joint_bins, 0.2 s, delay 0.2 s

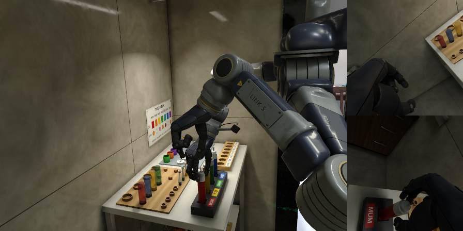R joints 18 82 -115 105 46 -39 48, 374 66 134, 0 -1 -100, 48 88 -1, 35, tips 15 22 124, 24 72 125, 6 72 125, -10 40 65, -22 39 58. L joints 92 64 -68 139 64 -94 34, 342 278 303, 0 0 -100, -100 1 0, 14, tips 15 -27 124, 15 -67 126, 6 -44 74, -10 -40 66, -21 -39 60. Torso joints 683. Base. Camera 154 843 545, 36 -90 -23, -93 -36 -6

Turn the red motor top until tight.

124 136 121 117 204 143 36 93 128 128 128 128 128 128 128 128 128 128 128 128 128 128 128 128 128 128 128 128 128 128 37 128 128 128 128 128 128 128 128 128 128 128 128 128 128 128 128 128 128 128
